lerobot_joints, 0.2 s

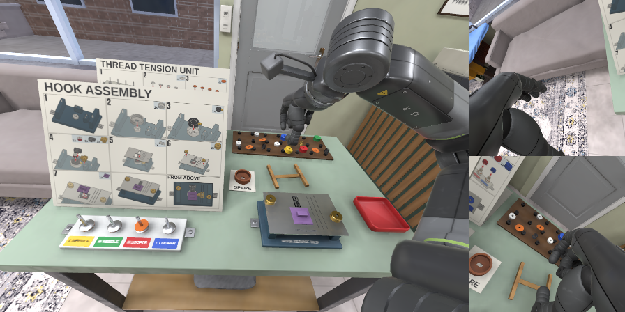R joints 138 74 -91 127 -96 106 -105, 396 -339 189, 0 1 -100, 88 -48 -1, 21, tips 16 22 106, 17 72 108, 6 44 74, -10 40 66, -21 39 59. L joints 132 68 -68 100 92 -109 32, 418 369 312, 0 0 -100, -100 0 0, 96, tips 15 12 123, 21 -106 124, 4 -106 125, -13 -107 122, -28 -104 102. Torso joints 184. Base. Head -29 32. Camera 151 -43 416, 65 -41 -64, -48 -88 8
{"right_j1.pos": 138.5, "right_j2.pos": 74.2, "right_j3.pos": -91.4, "right_j4.pos": 127.2, "right_j5.pos": -96.2, "right_j6.pos": 105.5, "right_j7.pos": -104.7, "right_grip.pos": 22, "right_thumb_x.pos": 16.3, "right_thumb_y.pos": 21.9, "right_thumb_z.pos": 106.4, "right_index_x.pos": 16.6, "right_index_y.pos": 72.0, "right_index_z.pos": 108.0, "right_middle_x.pos": 6.1, "right_middle_y.pos": 43.5, "right_middle_z.pos": 73.9, "right_ring_x.pos": -9.6, "right_ring_y.pos": 40.1, "right_ring_z.pos": 66.0, "right_little_x.pos": -21.1, "right_little_y.pos": 39.2, "right_little_z.pos": 59.3, "left_j1.pos": 132.1, "left_j2.pos": 67.9, "left_j3.pos": -67.6, "left_j4.pos": 100.1, "left_j5.pos": 91.8, "left_j6.pos": -108.7, "left_j7.pos": 32.2, "left_grip.pos": 100, "left_thumb_x.pos": 15.1, "left_thumb_y.pos": 12.0, "left_thumb_z.pos": 123.1, "left_index_x.pos": 21.1, "left_index_y.pos": -105.7, "left_index_z.pos": 124.2, "left_middle_x.pos": 4.0, "left_middle_y.pos": -106.2, "left_middle_z.pos": 125.3, "left_ring_x.pos": -12.5, "left_ring_y.pos": -106.9, "left_ring_z.pos": 121.5, "left_little_x.pos": -28.1, "left_little_y.pos": -104.4, "left_little_z.pos": 102.2, "t1.pos": 184.5, "forward.pos": 0.0, "left.pos": 0.0, "turn_left.pos": 0.0, "pan.pos": -28.9, "tilt.pos": 32.1}

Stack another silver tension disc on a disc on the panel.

{"right_j1.pos": 135.1, "right_j2.pos": 80.9, "right_j3.pos": -92.1, "right_j4.pos": 121.7, "right_j5.pos": -103.3, "right_j6.pos": 102.2, "right_j7.pos": -114.6, "right_grip.pos": 22, "right_thumb_x.pos": 16.2, "right_thumb_y.pos": 21.9, "right_thumb_z.pos": 106.4, "right_index_x.pos": 16.4, "right_index_y.pos": 72.0, "right_index_z.pos": 108.0, "right_middle_x.pos": 6.2, "right_middle_y.pos": 43.5, "right_middle_z.pos": 74.0, "right_ring_x.pos": -9.6, "right_ring_y.pos": 40.1, "right_ring_z.pos": 66.0, "right_little_x.pos": -20.9, "right_little_y.pos": 39.1, "right_little_z.pos": 59.4, "left_j1.pos": 132.1, "left_j2.pos": 67.9, "left_j3.pos": -67.6, "left_j4.pos": 100.1, "left_j5.pos": 91.8, "left_j6.pos": -108.7, "left_j7.pos": 32.2, "left_grip.pos": 100, "left_thumb_x.pos": 15.1, "left_thumb_y.pos": 12.0, "left_thumb_z.pos": 123.1, "left_index_x.pos": 21.1, "left_index_y.pos": -105.7, "left_index_z.pos": 124.2, "left_middle_x.pos": 4.0, "left_middle_y.pos": -106.2, "left_middle_z.pos": 125.3, "left_ring_x.pos": -12.5, "left_ring_y.pos": -106.9, "left_ring_z.pos": 121.5, "left_little_x.pos": -28.1, "left_little_y.pos": -104.4, "left_little_z.pos": 102.2, "t1.pos": 184.5, "forward.pos": 0.0, "left.pos": 0.0, "turn_left.pos": 0.0, "pan.pos": -28.9, "tilt.pos": 32.1}
